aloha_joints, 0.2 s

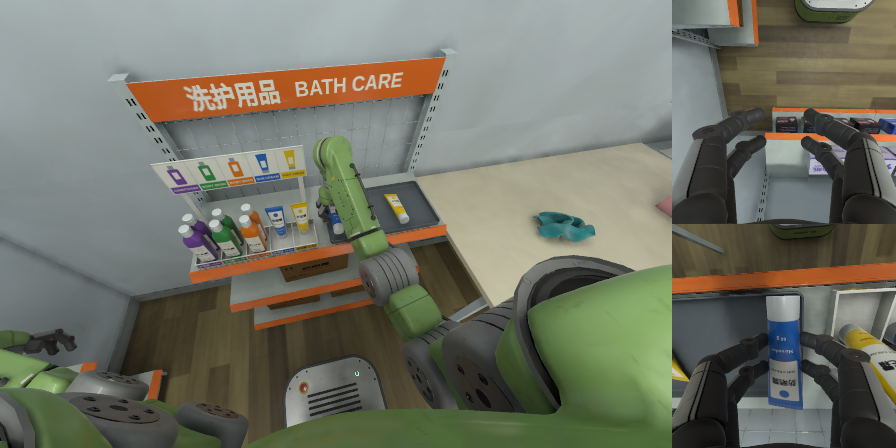R joints -11 7 65 46 114 151 39, 567 -113 85, 6 -4 -100, 3 100 -4, 31, tips 18 -23 146, 18 24 146, -18 26 146, -18 -26 146. L joints 63 -7 84 35 59 -147 -4, 285 596 76, 0 0 -100, -100 0 0, 42, tips 19 29 146, 18 -29 147, -18 -29 146, -18 29 147. Torso joints 694. Base. Camera 106 -14 669, 58 -13 -80, -21 -98 0
[1.102, -0.129, 1.470, 0.616, 1.038, -2.561, -0.072, 0.34, 0.019, 0.029, 0.146, 0.018, -0.029, 0.147, -0.018, -0.029, 0.146, -0.018, 0.029, 0.147, -0.197, 0.118, 1.128, 0.797, 1.993, 2.634, 0.680, 0.24, 0.018, -0.023, 0.146, 0.018, 0.024, 0.146, -0.018, 0.026, 0.146, -0.018, -0.026, 0.146, 0.694, 0.000, 0.000, 0.000]

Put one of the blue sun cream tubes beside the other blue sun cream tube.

[1.099, -0.128, 1.468, 0.617, 1.036, -2.559, -0.071, 0.34, 0.019, 0.029, 0.146, 0.018, -0.030, 0.147, -0.018, -0.029, 0.146, -0.018, 0.029, 0.147, -0.278, -0.088, 1.147, 1.084, 1.981, 2.550, 0.837, 0.12, 0.018, -0.016, 0.144, 0.018, 0.012, 0.143, -0.018, 0.015, 0.143, -0.018, -0.015, 0.143, 0.694, 0.000, 0.000, 0.000]
